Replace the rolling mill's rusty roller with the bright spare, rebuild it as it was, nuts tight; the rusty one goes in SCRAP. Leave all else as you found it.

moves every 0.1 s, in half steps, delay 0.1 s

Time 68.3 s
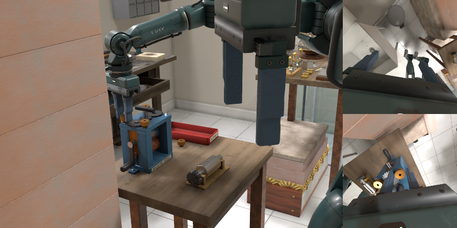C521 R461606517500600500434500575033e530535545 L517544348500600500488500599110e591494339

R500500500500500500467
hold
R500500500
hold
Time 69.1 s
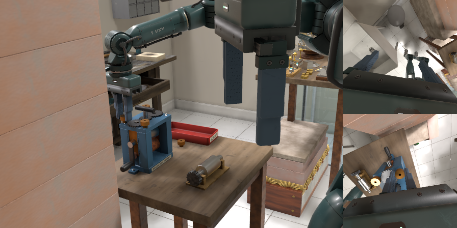C521 R461606517500600500418500557024e530536546 L517544348500600500488500599110e591494339

R500500500502392500500
R500500500502392500500
R500500500500394500500
R500500500500394500500e502498500
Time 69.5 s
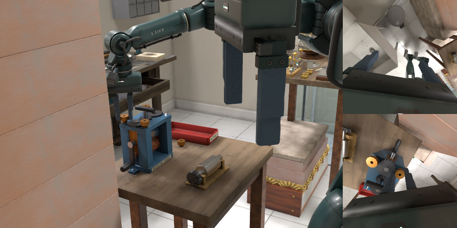C521 R461606517500600500402500479024e530537546 L517544348500600500488500599110e591494339

R498500500500392502500
R498500500500392502500
R498500500500392502500
R498500500500392502500
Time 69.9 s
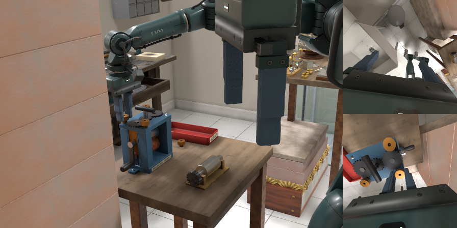C521 R461606517501600500449500414024e530537546 L517544348500600500488500599110e591494339

R498500500500392502500
R498500500500392502500
R498500500500392502500
R498500500500394502500
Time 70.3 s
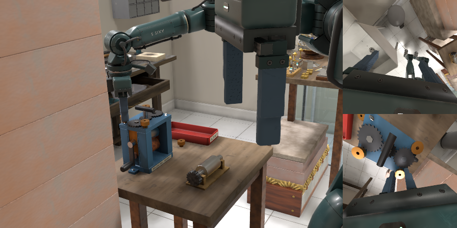C521 R461606517500600500529500404024e530539546 L517544348500600500488500599110e591494339

R498500500500394502500
R498500498500394502500e500496500
R498500498500392500500
R498500498500392500500
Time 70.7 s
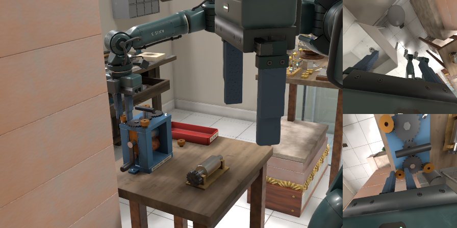C521 R461606518500600500584500446024e530539546 L517544348500600500488500599110e591494339

R498500498500392502500
R500500498500392500500
R500500498500392500500
R500500498500392500500
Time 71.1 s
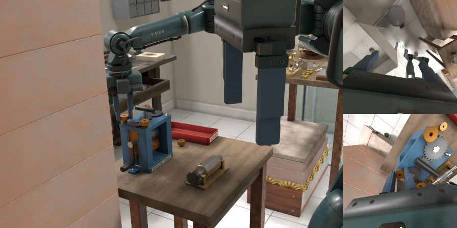C521 R461606518500600500594500535024e530540546 L517544348500600500488500599110e591494339

R500500498500392500500
R500500498500390500500
R500500498500392500500
R500500498500392500500e500496502
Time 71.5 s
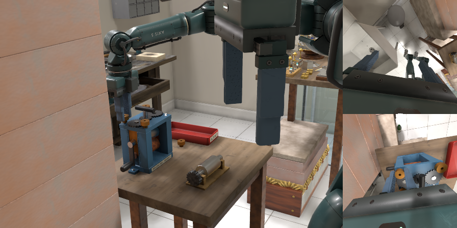C521 R461605517500600500537500593024e530540546 L517544348500600500488500599110e591494339

R500500498500400500500
R500500500500438500500
hold
hold
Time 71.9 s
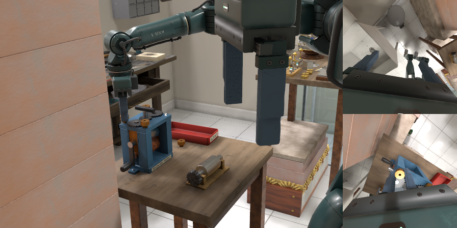C521 R461605517500600500481500598024e530540546 L517544348500600500488500599110e591494339

R500500500500500500500
hold
R500500500500500500510
R500500500500500500509
hold
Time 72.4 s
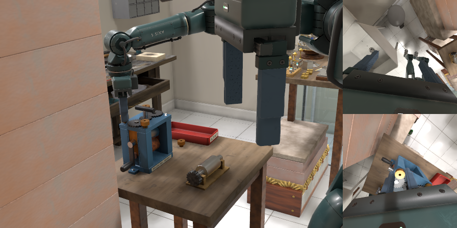C521 R461605517500600500480500598034e530540546 L517544348500600500488500599110e591494339

hold
R500500500500506500500
R500500500500544500500
R500500500500582500500
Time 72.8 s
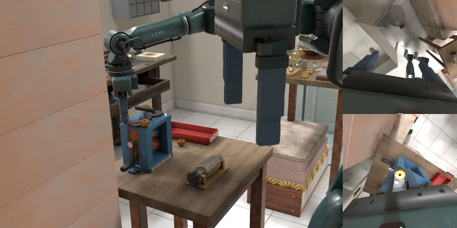C521 R461605517500600500482500598033e530540546 L517544348500600500488500599110e591494339

R500500500500598500500
R500500500500602500500
R500500500498604500500
R500500500498602500500
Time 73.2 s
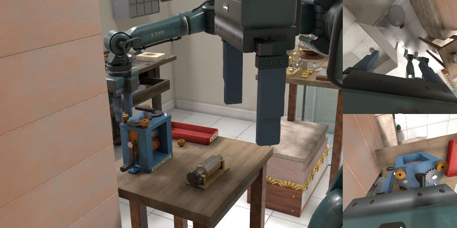C521 R461605517500600500558500582033e530540546 L517544348500600500488500599110e591494339

R500500500500604500500
R500500500500602500500e500490500 Le500500500
R500500500500602500500
R500500500500602500500
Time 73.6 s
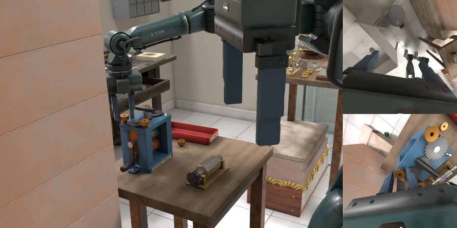C521 R461606517500600500599500516033e530540546 L517544348500600500488500599110e591494339

R500500500500602500500
R500500500500602500500
R500500500500602500500
R500500500500604500500
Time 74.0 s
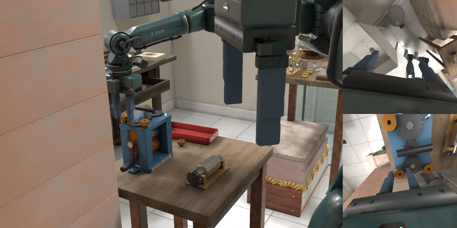C521 R461606517500600500581500442033e530539546 L517544348500600500488500599110e591494339

R500500500500602500500
R500500500500594500500
R500500500500558500500
R500500500500520500500
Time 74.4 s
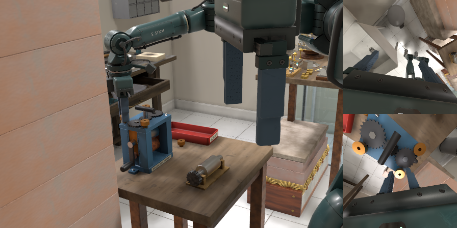C521 R461606517500600500523500403033e530539546 L517544348500600500488500599110e591494339

hold
hold
R500500500500500500467
hold
hold
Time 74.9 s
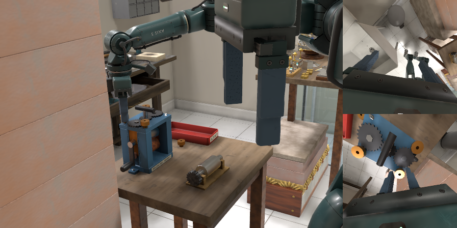C521 R461606517500600500519500402028e530539546 L517544348500600500488500599110e591494339

hold
hold
hold
R500500500500474500500
R500500500500432500500
